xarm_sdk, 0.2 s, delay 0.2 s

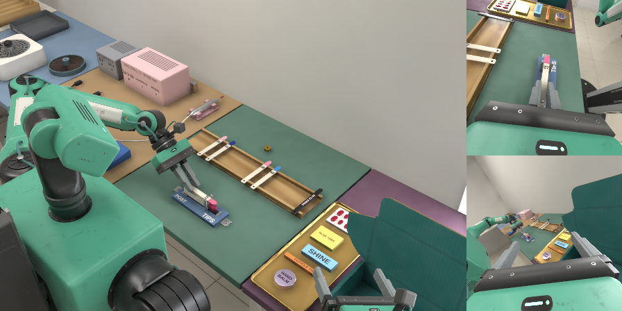R 342 -439 241, 60 79 -14, 76 -61 -22, 110. L 442 117 58, -2 -77 -64, -100 1 2, 13. Base. Camera -228 -728 1030, 54 55 -63, 70 -72 -3
right.set_servo_cartesian([342.3, -439.5, 241.3, -123.2, -75.1, -4.9])
right.set_gripper_position(850)
left.set_servo_cartesian([441.7, 117.1, 58.3, 178.4, -50.1, -89.1])
left.set_gripper_position(100)
base.move(0.0, 0.0, 0.0)

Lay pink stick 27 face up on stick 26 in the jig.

right.set_servo_cartesian([342.2, -439.4, 241.3, -123.3, -75.1, -4.8])
left.set_servo_cartesian([441.6, 117.0, 48.8, 178.7, -49.7, -89.3])
left.set_gripper_position(231)
base.move(0.0, 0.1, 0.0)
